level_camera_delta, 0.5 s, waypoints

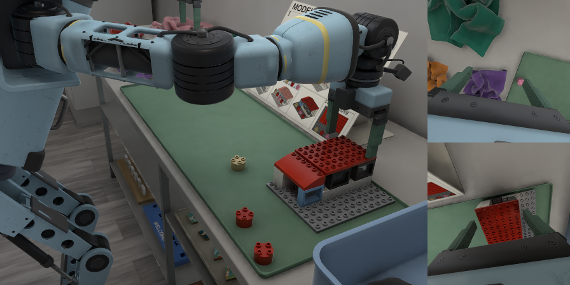R 274 393 703, 0 100 -1, 45 -1 -89, 102. L -82 328 1407, 0 100 0, 44 0 -90, 110. Base. Camera 490, 0 50 87, 100 0 0

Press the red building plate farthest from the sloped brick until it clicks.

R499501499501500500470 L500500500 B500500500
